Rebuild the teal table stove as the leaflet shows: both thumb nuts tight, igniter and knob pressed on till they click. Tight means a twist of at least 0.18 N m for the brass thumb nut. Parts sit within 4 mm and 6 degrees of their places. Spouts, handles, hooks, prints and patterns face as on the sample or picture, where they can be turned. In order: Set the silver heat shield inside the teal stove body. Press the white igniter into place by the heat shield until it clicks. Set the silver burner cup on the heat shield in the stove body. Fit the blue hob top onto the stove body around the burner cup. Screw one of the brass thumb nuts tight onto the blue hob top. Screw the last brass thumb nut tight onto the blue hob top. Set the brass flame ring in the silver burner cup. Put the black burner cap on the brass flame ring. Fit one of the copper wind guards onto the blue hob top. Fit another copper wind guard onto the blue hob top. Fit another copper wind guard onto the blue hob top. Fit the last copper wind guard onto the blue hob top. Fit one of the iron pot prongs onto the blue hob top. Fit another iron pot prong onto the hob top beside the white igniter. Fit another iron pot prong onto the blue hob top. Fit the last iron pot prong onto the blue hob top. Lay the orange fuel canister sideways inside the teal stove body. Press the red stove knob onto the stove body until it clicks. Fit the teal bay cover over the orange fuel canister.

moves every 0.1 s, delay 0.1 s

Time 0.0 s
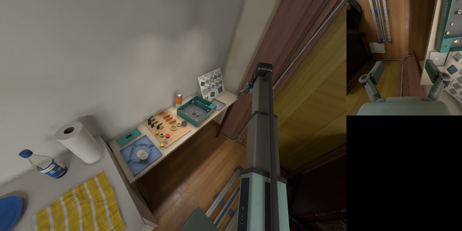C544 R628622420500600500433500574096e619571398

hold
B503500504
B512500514
B525499528
B537498542
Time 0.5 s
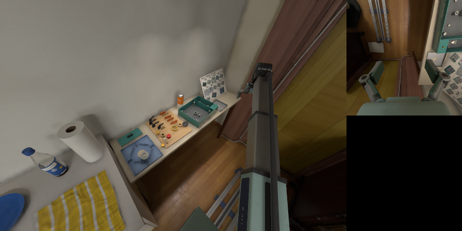C543 R628622420500600500433500574096e619571398

B547497553
B555495562
B560491568
B562487571
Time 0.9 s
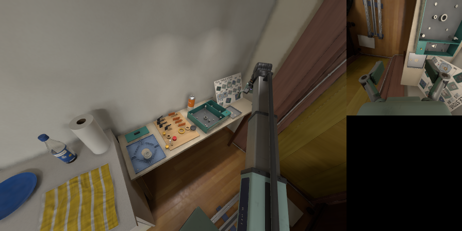C544 R628622420500600500433500574096e619571398

B561485571
B557483567
B551481561
B542481553
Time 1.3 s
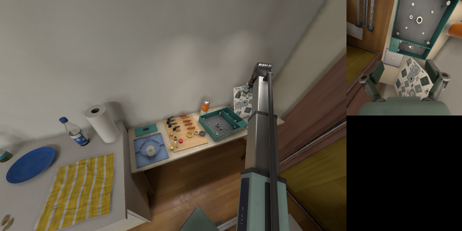C544 R628622420500600500433500574096e619571398

B532484542
B521489528
B511494514
hold
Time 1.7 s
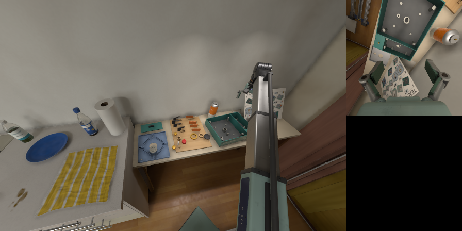C544 R628622420500600500433500574096e618571398

hold
hold
hold
hold
hold
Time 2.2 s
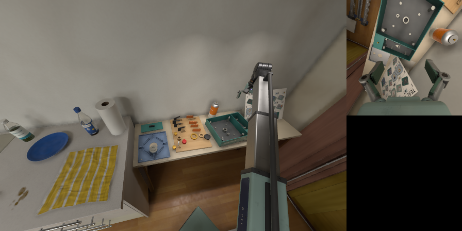C543 R628622420500600500433500574096e619571398

R509507498500497500500
R520515497500493500460
R534525495500487500460
R543531494500482500460
R549535492500479500500
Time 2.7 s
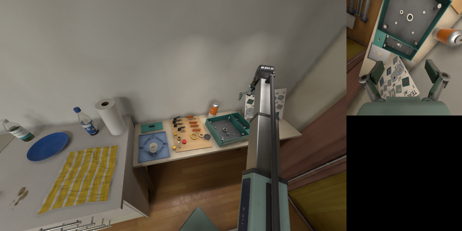C544 R636628419500600500425500566091e628578397

R551536492500478500460
R552537492500478500460
R552537492500478500500
R552538492500478499500
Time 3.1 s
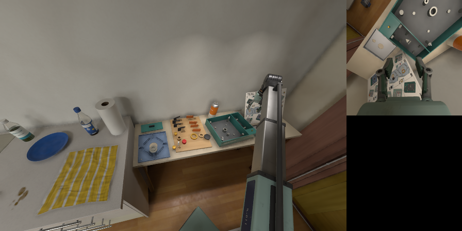C543 R654641416499600500410499544046e645590395

R551538492500478499500
R551538492500478500500
R552538492500478500500
R552538492500478500500
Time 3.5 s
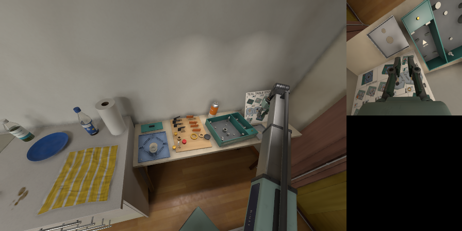C543 R673655413499600500402499518017e662602393

R550538492500477499500
R549538491500478499500
R546537492500479500500
R537533494500484500500
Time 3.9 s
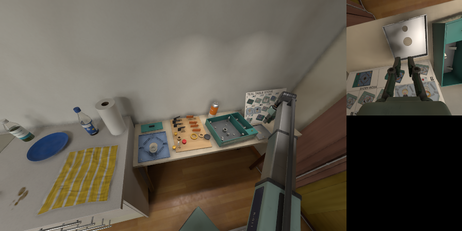C543 R691668410500600500401500490017e678614391

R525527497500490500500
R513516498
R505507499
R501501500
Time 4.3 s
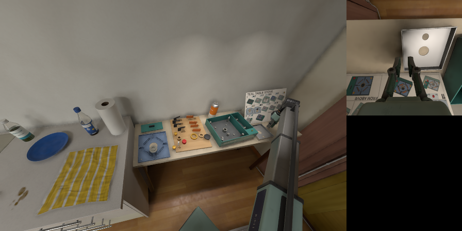C544 R699677409500600500402499478017e684620390

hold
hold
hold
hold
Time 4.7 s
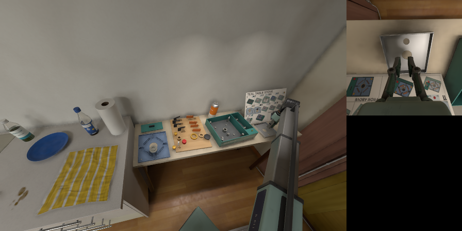C543 R699677409500600500402500478017e684620390

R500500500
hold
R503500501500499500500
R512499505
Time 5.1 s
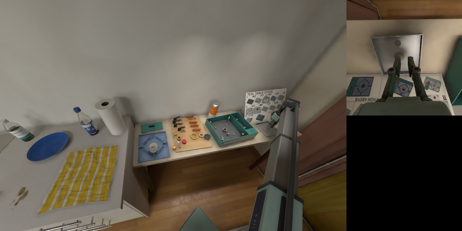C543 R700677409500600500402500478017e684620390

R521499509
R526499511500499500500
R523500510
R515500507
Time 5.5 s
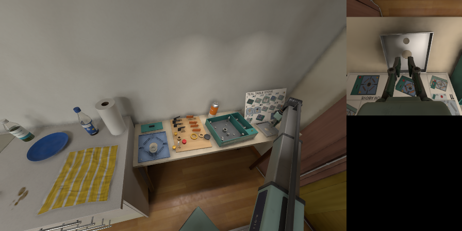C544 R707677413500600500403500477017e692620394

hold
hold
hold
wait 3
R488500497
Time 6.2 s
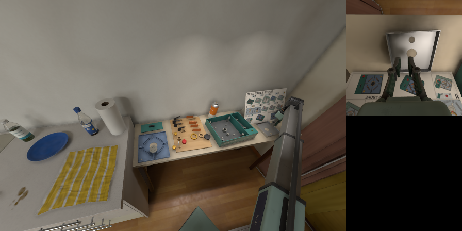C543 R709677414500600500403500477017e693620395

R474500495
R457500492
R449500490
R452500491500499500500
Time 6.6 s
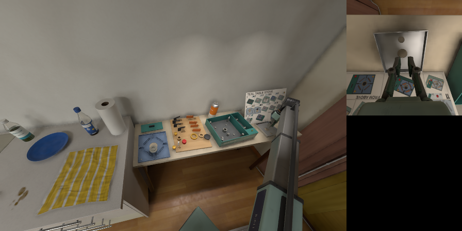C544 R697677411500600500403500477017e681620392

R462500492
R478500496
hold
hold
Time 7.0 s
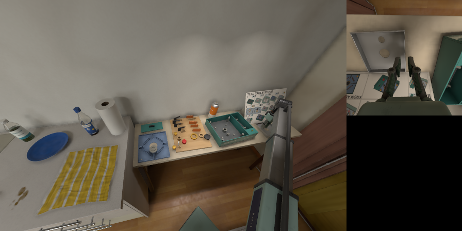C543 R686677409500600500403500476017e672620389

R500500500
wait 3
R500511500
R500523500
R500531500
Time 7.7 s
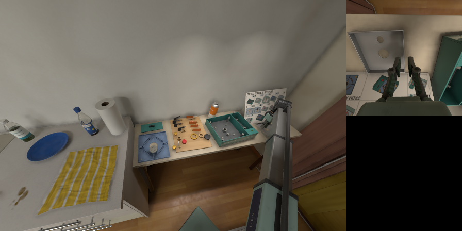C543 R686680409500600500403500476017e672623389

R500529500
R500519500
hold
hold
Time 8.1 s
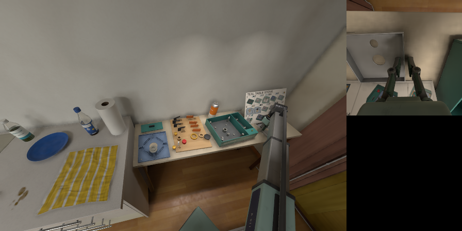C544 R686688409500600500403500476017e672630389

hold
R500500500500500500482
hold
hold
hold
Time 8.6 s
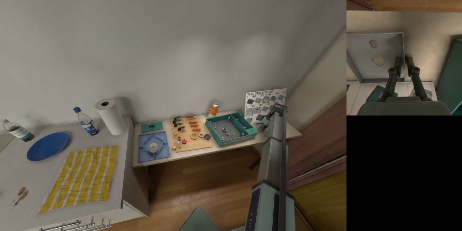C543 R686688409500600500403500476002e672630389

hold
hold
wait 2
R500489500
R499476500
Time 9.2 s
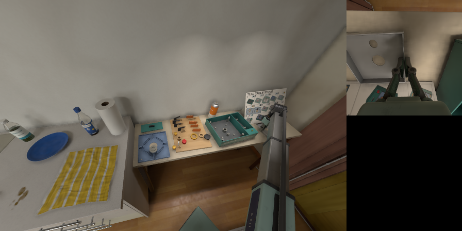C544 R686688409500600500403500476002e672630389

R495461499
R489452499
R477450498
R465454497
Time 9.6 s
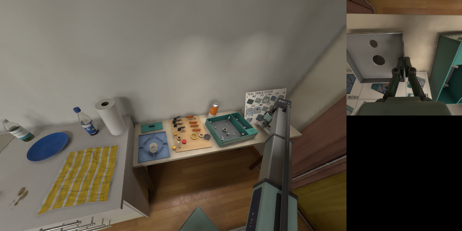C544 R683672409500600500403499476002e668616389

R453463496
R445472496500499500500
R441480495
R439486495500499500500
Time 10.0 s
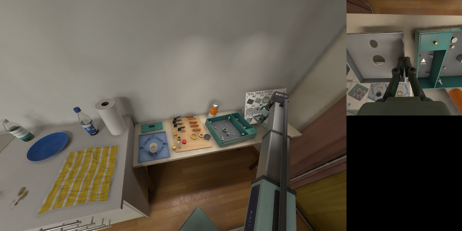C544 R664661407500600500403500475002e651606387

R438490494
R437494494
R437496494
R437497495
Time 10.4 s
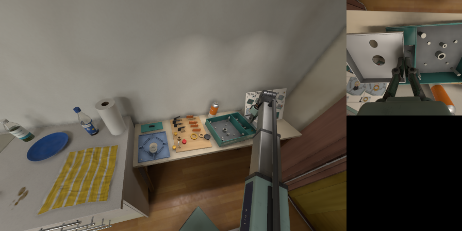C544 R642658405500600499403500475002e631604383

R437499495501499500500
R438501495
R438504495
R438507495
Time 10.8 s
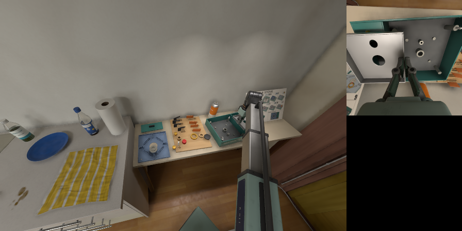C544 R620659403500600500403500474002e610604380

R439512495
R442518495500499500500
R449529496
R458537497500499500500
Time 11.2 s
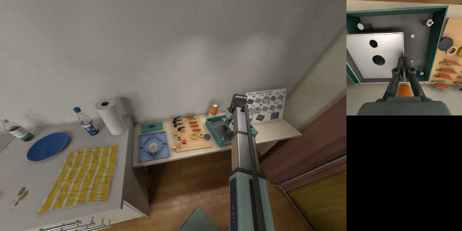C543 R599665402500600500404500473002e592610378

R474537498
R487530498
R496518499
hold
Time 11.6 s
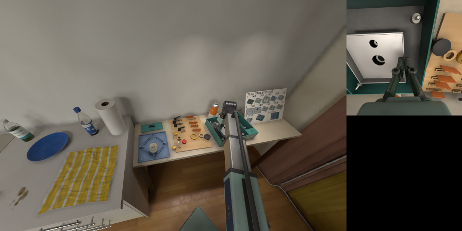C544 R592677401500600500404500473002e586620377

hold
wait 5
R500500500499500500500
R500501501
R500503501
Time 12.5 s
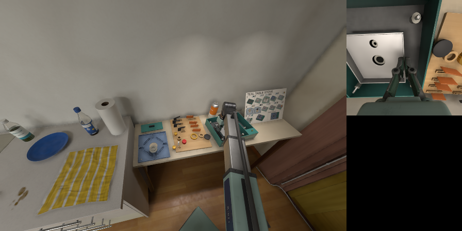C544 R592677401499600499404499473002e586621377

R500504500
R500505499
R500505499
R500506500
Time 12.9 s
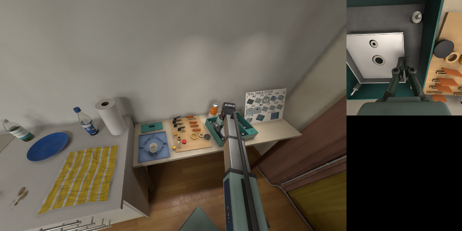C544 R591679401499600499404499473002e586622377

R500506500
R500507500
R500506500
R500506500
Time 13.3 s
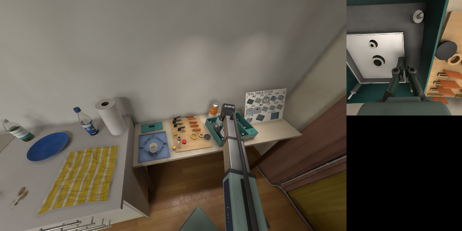C544 R591682401499600499404499473002e586625377

R500505500
hold
hold
hold
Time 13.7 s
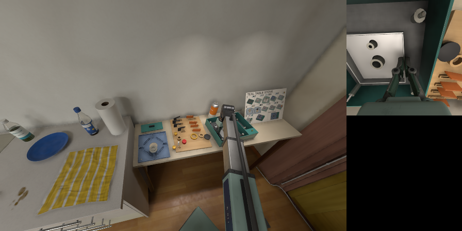C544 R592683401500600499404499473002e586626377

R500500500499500500510
R500500500499500500507
hold
hold
hold
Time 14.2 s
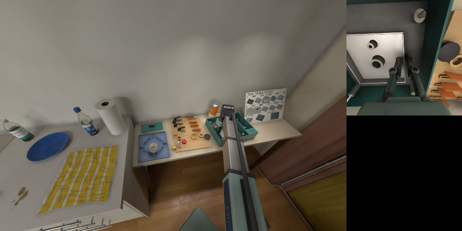C544 R592683401500600499404499473013e586626378

hold
R500489500
R499478500
R494464498
R488458496500500500515
R477458492
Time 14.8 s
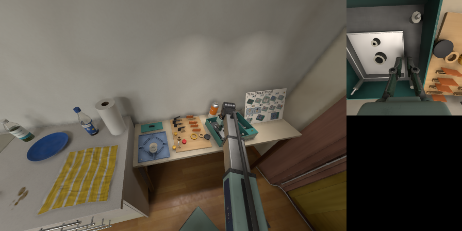C544 R590675401500600499404499473013e584616377

R468462488
R458469484
R450475481
R445482480
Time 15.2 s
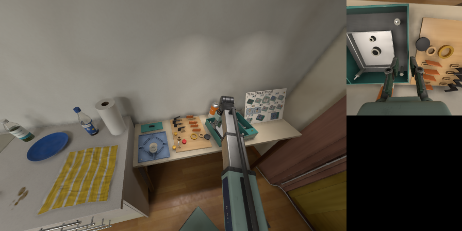C543 R578661397500600499404499473028e572606372

R442488479
R442493479501500500500
R441497479
R442500479
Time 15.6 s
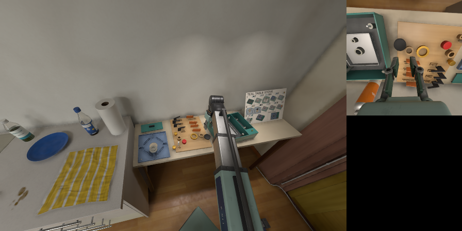C544 R558657389500600499404500473028e554603364

R442501480
R442503480
R441504479
R442507479
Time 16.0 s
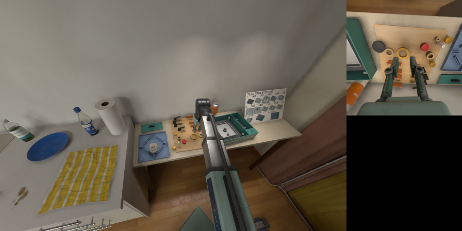C543 R537658382500600500404500473028e536604356

R443510479
R447517481
R453523483
R467525488
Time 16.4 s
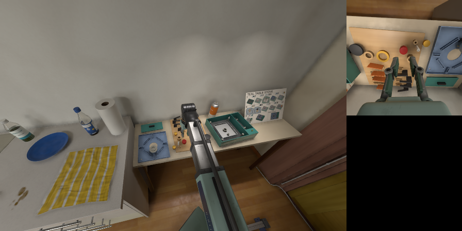C543 R517662374501600500404500473028e520609350

R481524493
R493516497
hold
hold
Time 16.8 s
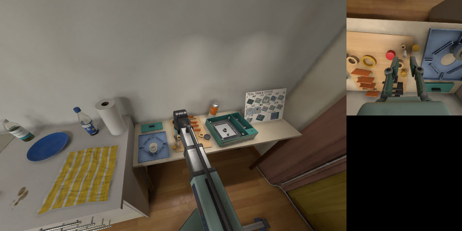C544 R510669372500600500404500473028e516614348

hold
hold
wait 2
R500512501501503500500
R499523501501506500500
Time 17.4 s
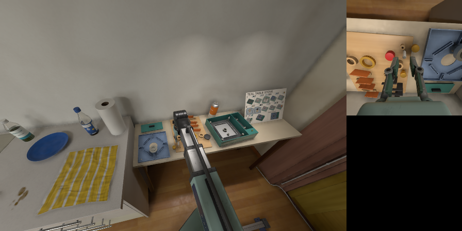C543 R510670372500600500404500474028e516615348

R499531501500506500500
R500528500
R500519500
R500509500
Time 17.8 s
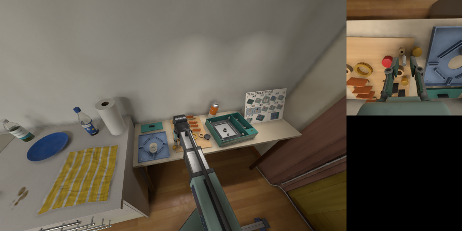C544 R510680372500600500402500479028e516623348

hold
hold
R500500500500500500472
hold
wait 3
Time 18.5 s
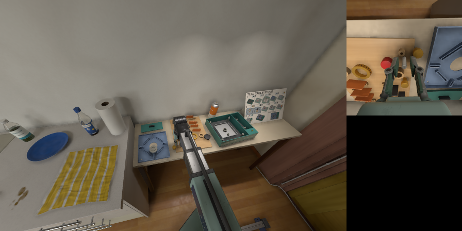C543 R510681372500600500402500479026e516624348

hold
hold
hold
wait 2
R500489500
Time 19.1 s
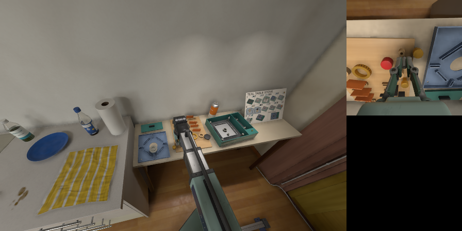C544 R510681372500600500402500479009e516624348

R502478500
R513471502
R527470506
R542473510
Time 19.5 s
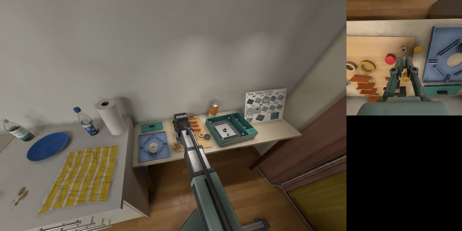C543 R514672373500600500402500479009e519616349

R552477513
R558482513
R561485514
R561487514500501499500
